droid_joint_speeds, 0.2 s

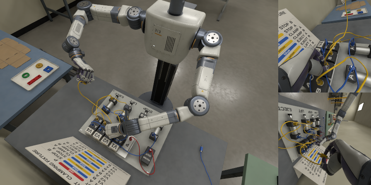R joints 67 81 -73 111 129 -40 -118, 529 -280 257, 74 22 -63, -28 96 0, 3, tips 17 33 107, 19 57 108, 7 45 62, -10 44 56, -22 42 51. L joints 63 15 -78 64 90 -45 -8, 605 -57 65, -24 -24 -94, -65 76 -3, 1, tips 17 -36 124, 16 -58 125, 7 -45 63, -10 -42 56, -22 -42 51. Torso joints 764. Base. Camera 814 210 897, -51 -26 -82, -50 87 3

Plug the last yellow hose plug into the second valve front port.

[0.00, 0.01, 0.00, 0.01, 0.00, 0.00, 0.00, 1.00, 0.004, 0.011, -0.007, 0.000, -0.005, -0.003, 0.000, 0.000, 0.005, 0.000, 0.000, 0.000, 0.000, 0.000, 0.000, 0.03, 0.03, 0.00, 0.07, -0.02, -0.02, 0.07, 1.00, -0.003, 0.023, 0.014, -0.005, -0.022, 0.012, 0.000, 0.000, 0.000, 0.000, 0.000, 0.000, 0.000, 0.000, 0.000, 0.000, 0.000, 0.000, 0.00]
